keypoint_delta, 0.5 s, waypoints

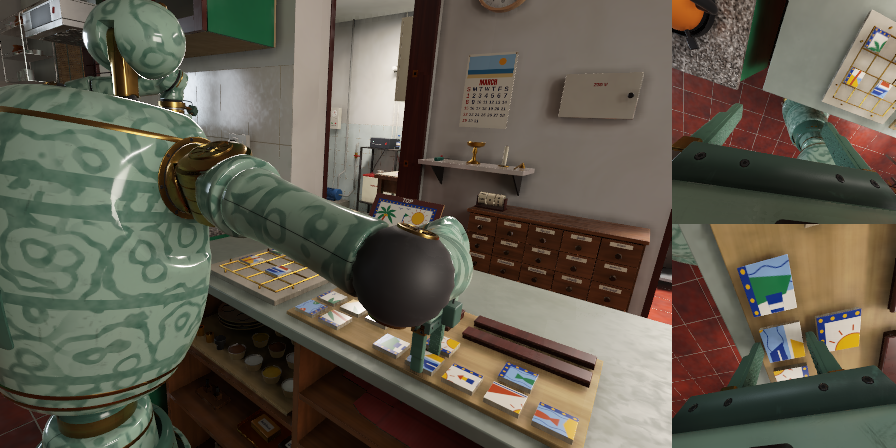R 181 386 586, 0 100 0, 63 0 77, 59. L -454 118 1090, 0 100 0, 85 0 -53, 110. Base. Camera 413, 1 26 97, 100 -6 0

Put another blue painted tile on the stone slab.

R499501499510500513492499491 L500500500
